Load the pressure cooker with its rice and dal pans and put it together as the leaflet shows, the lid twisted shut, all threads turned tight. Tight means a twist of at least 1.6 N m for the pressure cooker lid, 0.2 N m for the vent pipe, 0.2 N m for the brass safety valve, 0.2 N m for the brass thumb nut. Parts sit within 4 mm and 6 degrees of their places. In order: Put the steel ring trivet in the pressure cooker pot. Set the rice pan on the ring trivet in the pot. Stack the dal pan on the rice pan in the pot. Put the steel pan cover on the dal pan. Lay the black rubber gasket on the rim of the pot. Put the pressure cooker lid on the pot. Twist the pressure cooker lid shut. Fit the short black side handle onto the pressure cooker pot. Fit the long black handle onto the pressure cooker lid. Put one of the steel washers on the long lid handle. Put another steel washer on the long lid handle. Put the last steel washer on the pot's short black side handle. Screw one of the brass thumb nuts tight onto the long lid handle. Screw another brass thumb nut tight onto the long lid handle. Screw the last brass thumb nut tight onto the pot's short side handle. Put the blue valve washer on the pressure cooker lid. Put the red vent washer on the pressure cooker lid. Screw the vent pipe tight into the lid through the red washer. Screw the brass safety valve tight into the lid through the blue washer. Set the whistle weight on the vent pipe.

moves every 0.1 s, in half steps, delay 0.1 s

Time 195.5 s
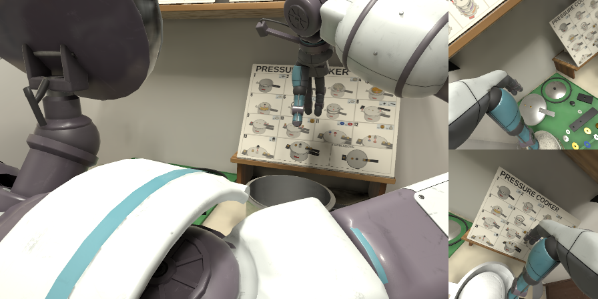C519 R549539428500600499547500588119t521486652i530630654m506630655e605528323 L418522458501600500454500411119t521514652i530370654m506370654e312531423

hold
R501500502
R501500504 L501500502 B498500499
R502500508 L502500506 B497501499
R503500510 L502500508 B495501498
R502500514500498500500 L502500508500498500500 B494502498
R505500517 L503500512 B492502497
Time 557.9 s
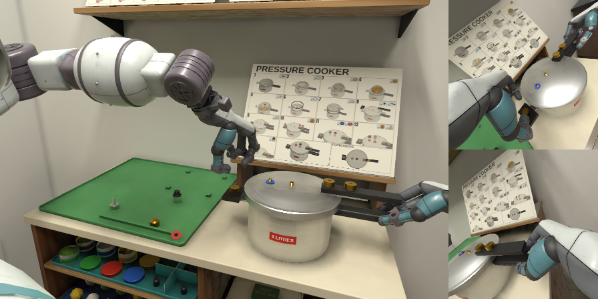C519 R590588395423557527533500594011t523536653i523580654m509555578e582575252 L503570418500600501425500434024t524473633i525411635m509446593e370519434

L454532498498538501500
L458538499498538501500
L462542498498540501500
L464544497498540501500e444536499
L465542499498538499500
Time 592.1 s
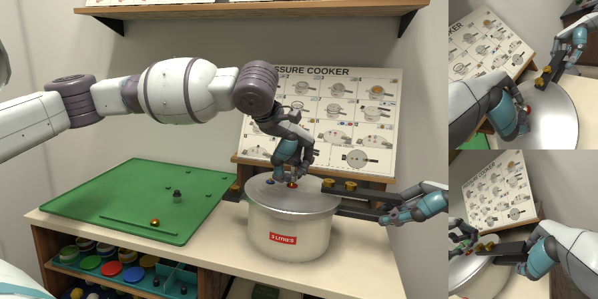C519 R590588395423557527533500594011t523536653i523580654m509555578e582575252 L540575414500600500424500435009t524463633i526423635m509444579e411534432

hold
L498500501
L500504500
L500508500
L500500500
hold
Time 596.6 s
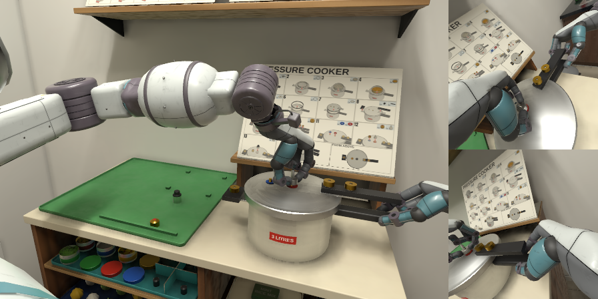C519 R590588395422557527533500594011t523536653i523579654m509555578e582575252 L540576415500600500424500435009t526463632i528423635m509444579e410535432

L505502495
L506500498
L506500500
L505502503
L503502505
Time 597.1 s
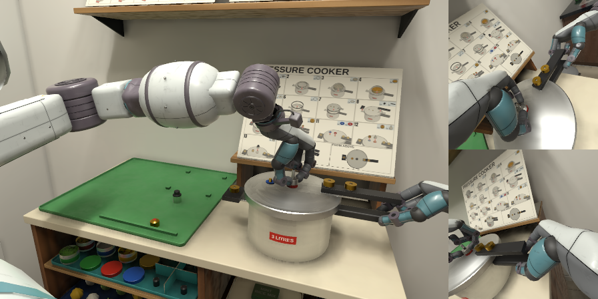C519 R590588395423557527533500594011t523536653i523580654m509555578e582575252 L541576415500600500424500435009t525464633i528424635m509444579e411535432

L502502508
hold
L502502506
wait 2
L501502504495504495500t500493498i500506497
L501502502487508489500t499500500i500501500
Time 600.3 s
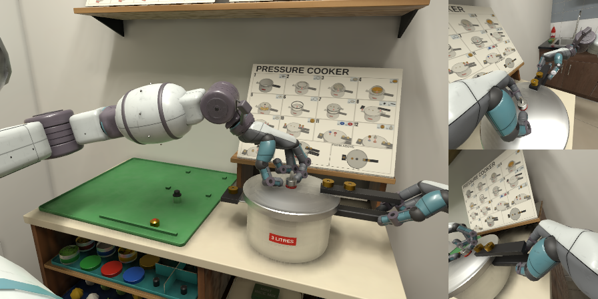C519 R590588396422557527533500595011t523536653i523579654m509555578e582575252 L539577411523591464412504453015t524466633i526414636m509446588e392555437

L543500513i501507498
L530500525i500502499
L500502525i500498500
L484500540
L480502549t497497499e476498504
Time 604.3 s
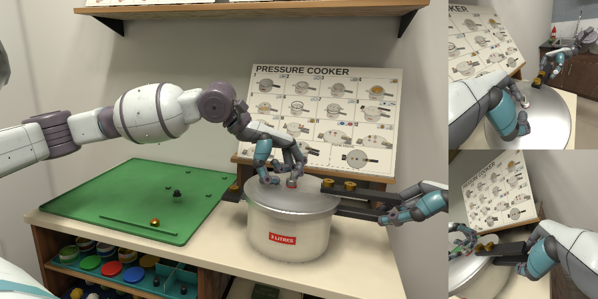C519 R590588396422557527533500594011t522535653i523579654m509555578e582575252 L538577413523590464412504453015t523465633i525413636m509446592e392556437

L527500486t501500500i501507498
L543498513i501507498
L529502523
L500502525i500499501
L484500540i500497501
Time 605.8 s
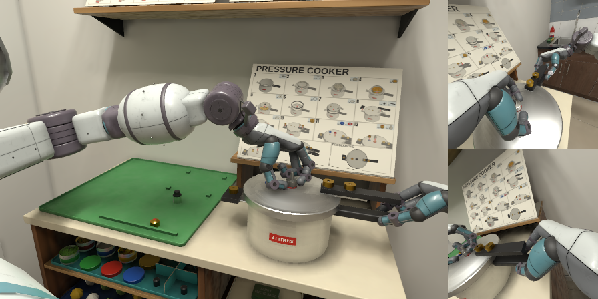C519 R590588396422557527533500594011t522535653i523579654m509555578e582575252 L541577411523590464412504453013t524466633i526419635m509446592e396556436

L500502525i500499500
L484500540i500497501
L480502549t497496499e476498504
L468502529t496496498
L457502495t497496498
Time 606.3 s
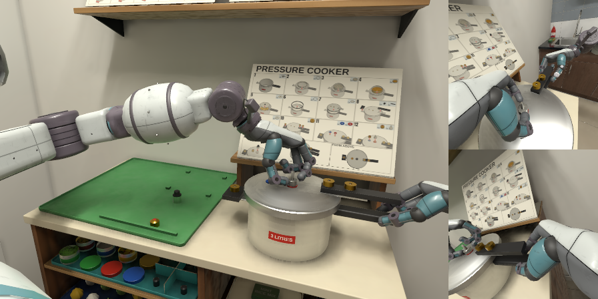C519 R590588395423557527533500594011t523535653i523579654m509555578e582575252 L540577418523591464412504454015t524467634i526418635m509446593e392556437

L477500467t500499499
L508498461t501501500
L521502453i500505499
L518502460i501506499
L529500484i501507498e530492496
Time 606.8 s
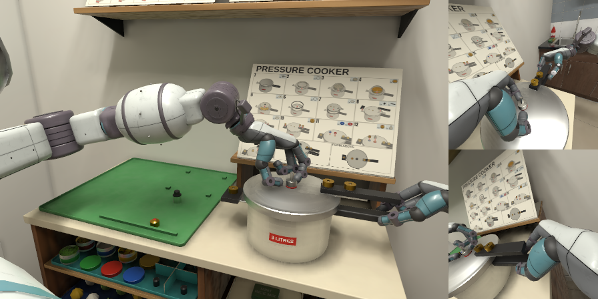C519 R590588396422557527533500594011t523535653i524579654m509555578e582575252 L539577411523590464412504453016t524466633i525413636m509446593e392556437

L542500511i501507498e540492494
L529500523m500499501
L500502525i500499500
Rt503531490 L484502542t499497499
L480502551t497496499i500498501
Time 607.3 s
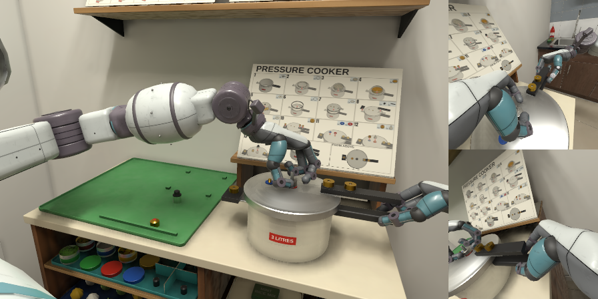C519 R590588395422557527533500594011t523535653i523579654m509555578e582575252 L543577413522591464411504454015t527468634i526420635m509446593e396555436

L468502529t496496498
L457502493t497496498
L477500467t500499500e480494503
L508498461t501501500
L520502466i501505498
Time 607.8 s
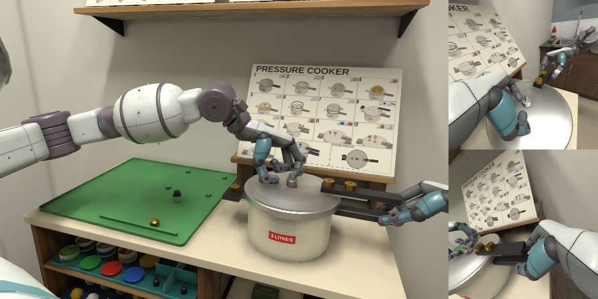C519 R590588396423557527533500594011t523535654i523579654m509555578e582575252 L536577416523590464412504453015t523465633i525413637m509445593e390556437

Li501506498
Li501507497
Li501507498
L498500494i501508498
L500500484i501508497
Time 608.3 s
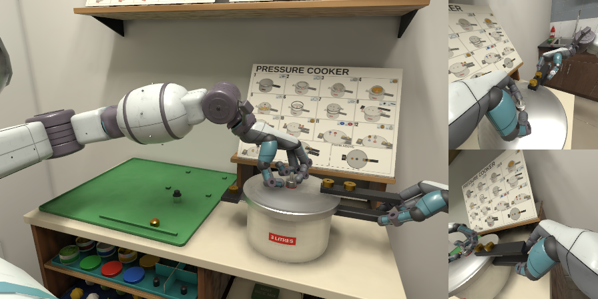C519 R590588396422557527533500595011t523535654i524579654m509555578e582575252 L539577413523590464412504454016t524466633i525414636m509445593e392556437

L503500474i501509497
L526500489i502510497
L542498511
L528498521i501505498
L500502525i499497501
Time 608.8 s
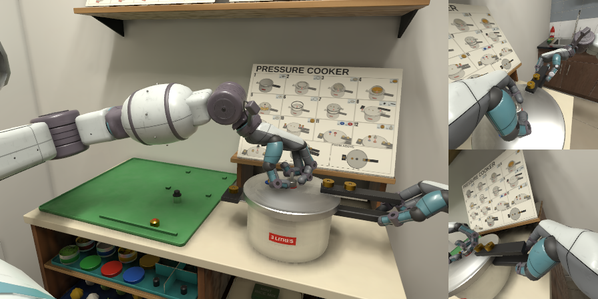C519 R590588396422557527533500594011t523535654i524579654m509555578e582575252 L544577412522590463411503454013t524468633i527423633m509446593e397556436

L484502542i499495502e478498504
L482502550t497497499i499495502
L468502529
L457502493t497496498
L477498467t499499500
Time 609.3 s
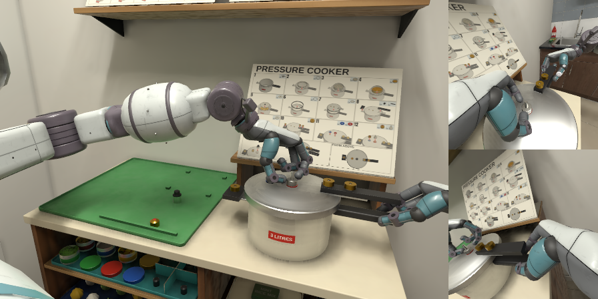C519 R590588395422557527533500594012t523535654i524579654m509555578e582575252 L538578418523591464412504454013t524465633i526418635m509445593e390556437

L508498461t500501500
L521502453e524492498
L516502460t501501500i501506498
L529500484i501507498
L543500513i501507498
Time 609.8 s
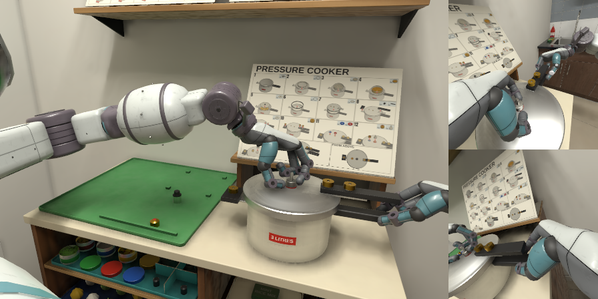C519 R590588396422557527533500595011t523535654i524579654m509555578e582575252 L539577410523591464412504453015t524466633i525416636m509446593e394556437

L529500523
L502502524i500499500
L484500540
L482500548t498496499i500498501
L468502529t496495498e466496505
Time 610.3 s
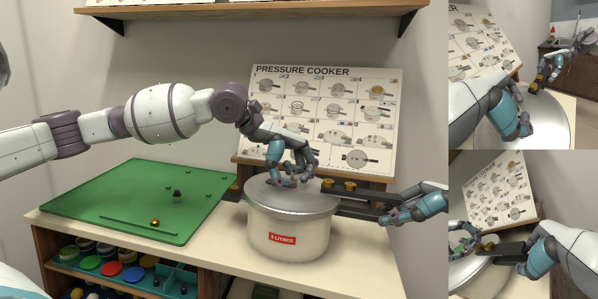C519 R590588395422557527533500594011t523535654i523579654m509555578e582575252 L542577414523591464411504454016t527469635i526419635m509445593e395556436

L457502495
L475500467t499499499
L508500461t501501500
L521502453
L518502460i501504498
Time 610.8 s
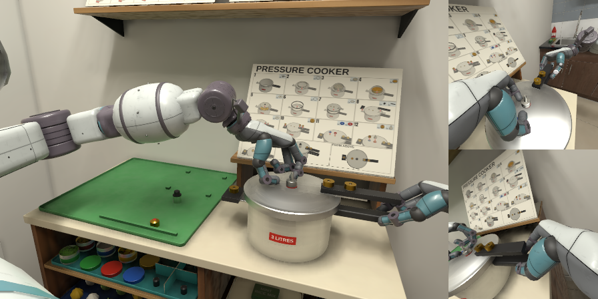C519 R590588396422557527533500594011t522535654i524579654m509555578e582575252 L538577413523590464412504453015t524465633i525414636m509445593e391556437

L529500484i501506498
L542500511i501506498
L528500526i500502499e522494496
L501500527i500499500
L484498542t498497499i499498501
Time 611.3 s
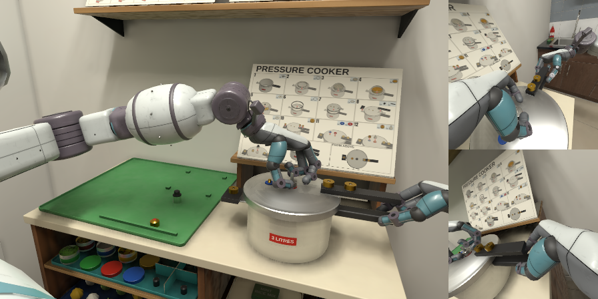C519 R590588395422557527533500594011t523536654i524579654m509555578e582575252 L544577412522591464411503454016t526469634i526420634m509445593e396555436

L482502548t497496498
L467502530
L457502493t497496498
L477500467t500499500
L511500464500498500500t501501501e512492499
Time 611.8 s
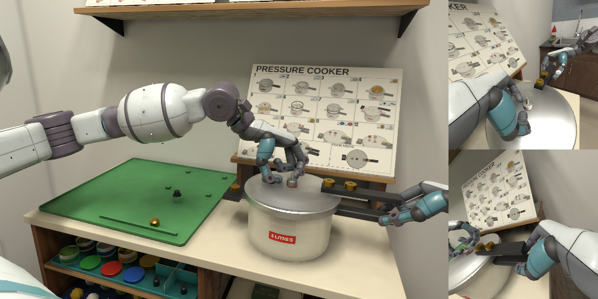C519 R590588395422557527533500594011t523535654i524579654m509555578e582575252 L537577417523590464412504454013t523465633i526418635m509445593e390557437

L528502472500488500500i501505499
L525502487501474502500i501505499
L512502497501466502500i501504499
L502502499500464500500
L498502501502462499500i500499500e506486500
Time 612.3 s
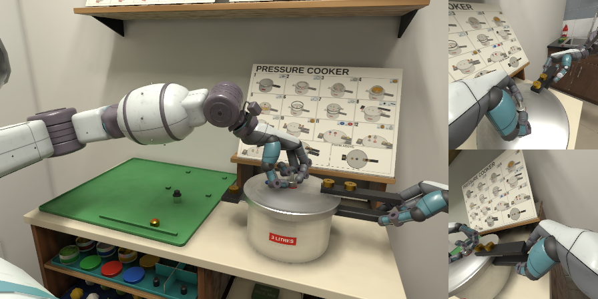C519 R590588396422557527533500594011t523536654i524579654m509555578e582575252 L540578413529591469422503437013t524466634i526419635m509445593e393554437

L499502498502462499500
L499502498502464499500
L499502498502466501500
L499502498501478502500
Lt500501500
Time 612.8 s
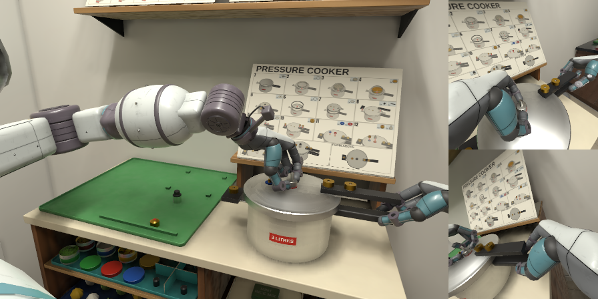C519 R590588396422557527533500594011t523536654i524579654m509555578e582575252 L540578414537590479443504418013t524465633i526418635m509445593e396552437

hold
hold
L502502499502498499500t500497500i500504500
L501502498t500495500i500505500
L501502498502498499500i500505500
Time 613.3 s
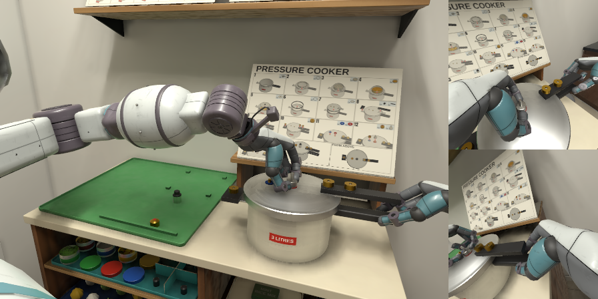C519 R590588396422557527533500594011t523536654i524579654m509555578e582575252 L540578413538591481447504415011t524464633i526420636m509445593e397552436

Lt500500501i500499499
Lt500496498i501507497m500500498
Lt501489495i502514494m500501496
Rt503531489i505471489 Lt502484492i504519491
Lt502485493m500500496
L500502500500502500500t502484493i503518491m500500496
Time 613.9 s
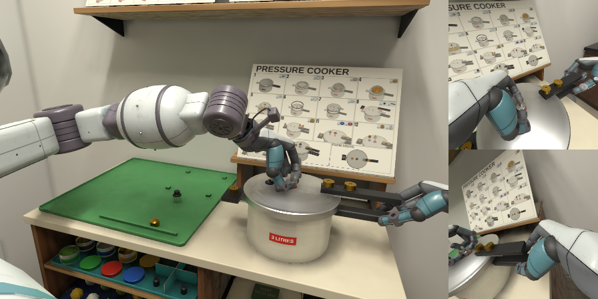C519 R590588395422557527533501594011t523536654i524579654m509555578e582575252 L540578413538591481448504415008t525462632i527421635m509446589e398552436

L502500499500510500500m500500496e492496502
L502500499502518499500m500500496e486498502
L502502499502524499500
L502502499500524500500m500500496
L502502499500524500500
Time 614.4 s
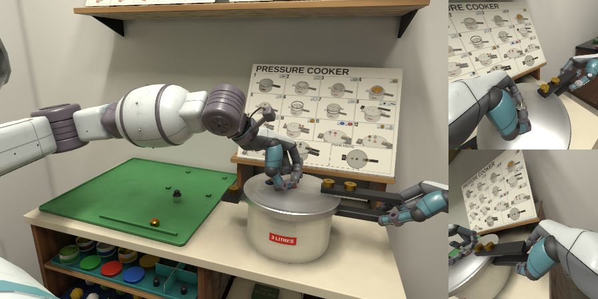C519 R590588395423557527533501594011t523536654i525580654m509555578e582575252 L540578414535591477437505422008t526462633i526422635m509446583e395552437

L504500499499526498500t499483492m500499497
L502500499499526498500
L502500499500524500500
L502500499500518500500e496498501
L501500498500512500500
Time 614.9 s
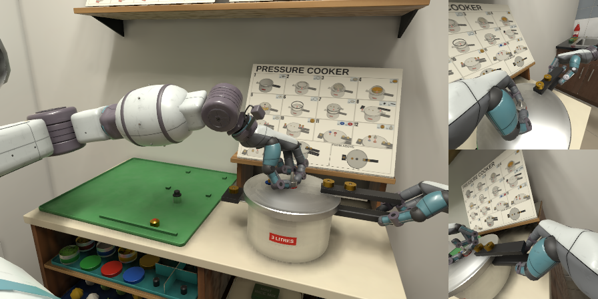C519 R590588395423557527533501594011t523536654i525580654m509555578e582575252 L541578414529591470422505437008t527462633i526422635m509445580e393553437

L501500498500510500500
L502500499498510501500
L502500499498510501500
L501500498500510500500
L502500499500510500500
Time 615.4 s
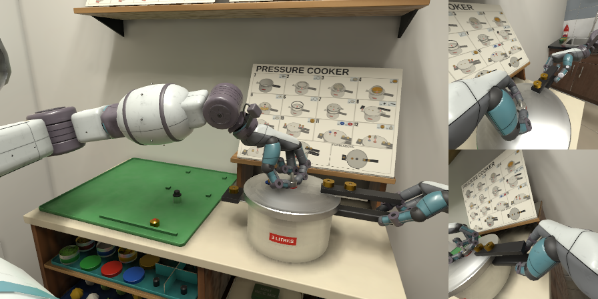C519 R590588395423557527533500594011t523536654i525580654m509555578e582575252 L540578413527591468418504443008t526462633i526422635m509445580e393554437

L500500500500508500500
L500500500500508500500
L502500499500510500500
L502500499500510500500
L502500499500510500500
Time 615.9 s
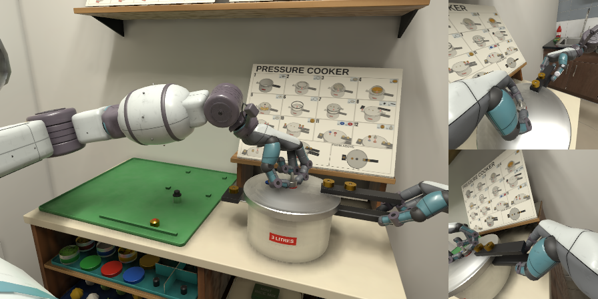C519 R590588395423557527533500594011t523536654i525580654m509555578e582575252 L540578413525591466414505450008t527462633i526422635m509445580e393555437

L502500499500516500500
L502500499498522501500
L502500499498526501500
R500500500 L500500500500496500500
hold
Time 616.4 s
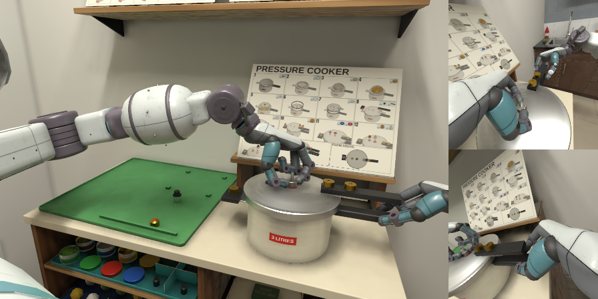C519 R590588395423557527533501594011t523536654i525580654m509555578e582575252 L541578413520591462407504462008t527462633i526422635m509445580e394556437

hold
L499500502500500500500
Rt504530489
L501500502500502500500
L501500502500510500500
L501500502500520500500
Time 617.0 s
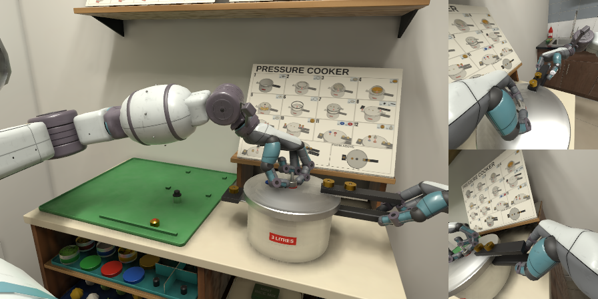C519 R590588395423557527533500594011t524536653i525580654m509555578e582575252 L541578413522591465410505456008t526462633i526422635m509445580e393556437

L501500502500524500500
L501500502500524500500
hold
Lt497483491i503517492m500499499
L499500498498502501500
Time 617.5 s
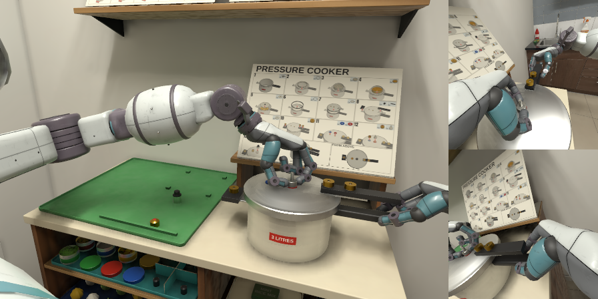C519 R590588395423557527533500594011t524536653i525580654m509555578e582575252 L540578414517591462404505471008t527462633i526422635m509445579e395558436

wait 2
Lt498488494i502512495
Lt500496499i501504499
Lt500501500i500500501
Li500499500
Lt500501499
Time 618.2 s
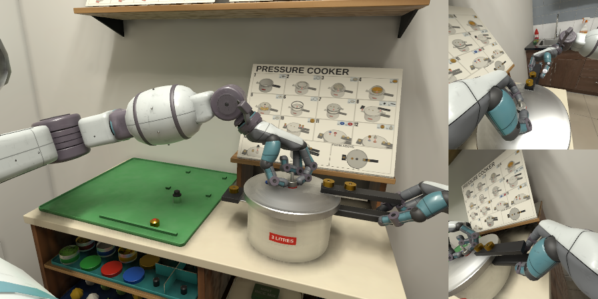C519 R590588395423557527533500594011t524536653i525580654m509555578e582575252 L540578413516591461404505471011t527463634i526421636m509444579e395558436

Li500499499
Lt500503500i500497499
Lt499504501i499496500
Lt499504500
Li500499500
hold
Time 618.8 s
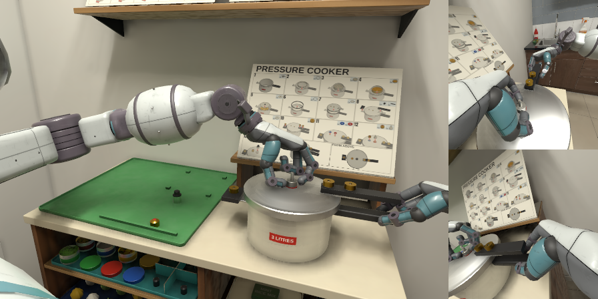C519 R590588395423557527533500594011t524536653i525580654m509555578e582575252 L540578413516591461404505472018t526468633i526417635m509444579e396558436

L500500500
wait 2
L500500500500488500500t500500501
L498500501500474500500
L498500499502466499500e485476504
L497502497502464499500
L499502496499464498500t501500500
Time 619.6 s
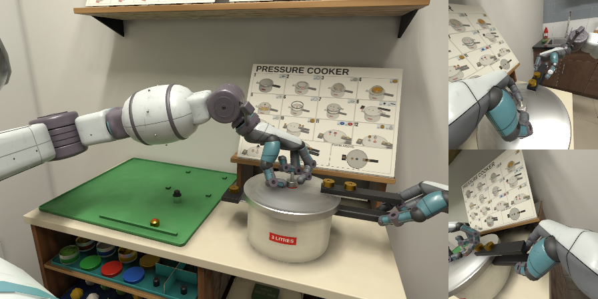C519 R590588395423557527533500594011t524536653i525580654m509555578e582575252 L540578414523591465411505455018t526468633i526417635m509444579e393555437

L499502498499466498500t501499500m500500501
L499502498500466500500
L499502498502466501500e508484500
L499502496502466499500
L499500498502466499500
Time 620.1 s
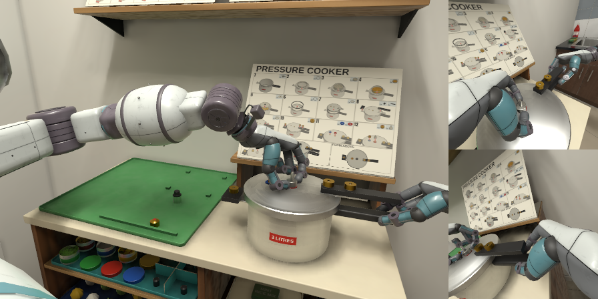C519 R590588395423557527533500594011t524536653i525580654m509555578e582575252 L540578414533591473429505430017t527467633i526417635m509444580e393552437

L499500498500466500500
L499500498500468500500t500501500e522488496
L499500498502478499500t499500500m500501501
hold
Lt499500500m500501506
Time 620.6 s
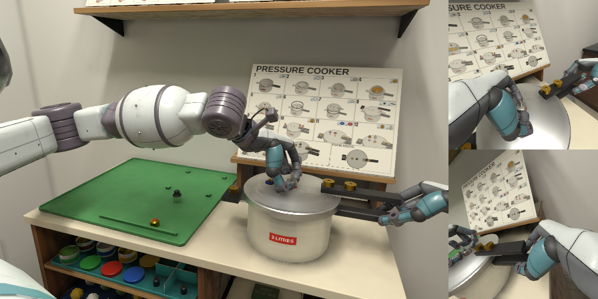C519 R590588395423557527533500594011t524536653i525580654m509555578e582575252 L541578414539590482448505415017t527467633i526417635m509444580e397551436

Lt499500500m500501506
Lt498499500i500501500m500501511
L498502499499504502500t497495500i500504500m500500508
L498502499497506503500t498495500i500504500
Li500501500
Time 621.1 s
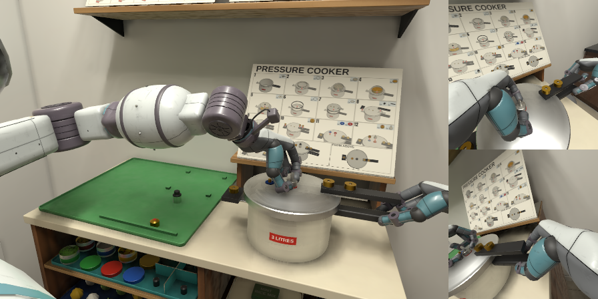C519 R590588395423557527533500594011t524536653i525580654m509555578e582575252 L540578413538591481447504415012t525464633i526418635m509446592e397551436

Li500499500
hold
Lt500500499i501504499
Lt500494497i502511496m500500497
Lt501487494i503517493m500501496
L499500498t501485494i503517492m500500496
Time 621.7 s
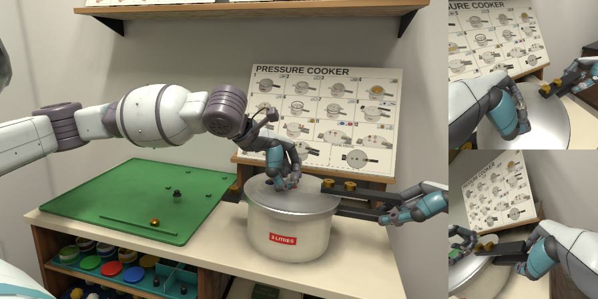C519 R590588395423557527533500594011t524536653i525580654m509555578e582575252 L540578413537591480446504416008t525462632i526420635m509445591e397551436

Lt501484494i503517492m500500496
Lm500500496
Lm500500496
Lm500500496
hold
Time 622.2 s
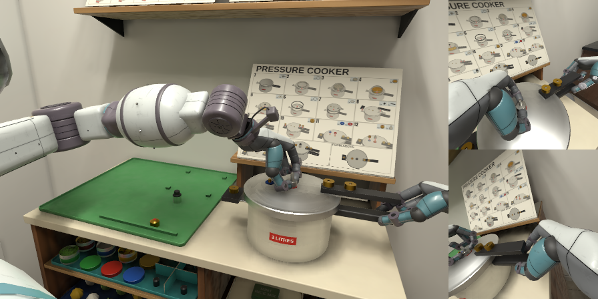C519 R590588395423557527533500594011t524536653i525580654m509555578e582575252 L540578413537591480446503416008t525461632i526420635m509446584e397551436

Lm500500496
hold
hold
L500500500500510500500t502485493i503518491m500499498
L500500500500520500500
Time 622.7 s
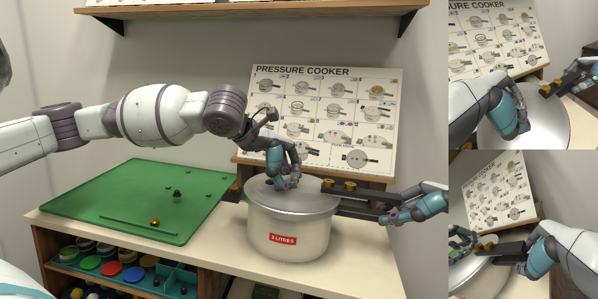C519 R590588395423557527533500594011t524536653i525580654m509555578e582575252 L540578413537591480446503416008t525461632i526420635m509446580e397551436

L500500500500524500500
L502500499500524500500
L502500499500524500500
L501500498499524498500e488502501
L501500498499520498500
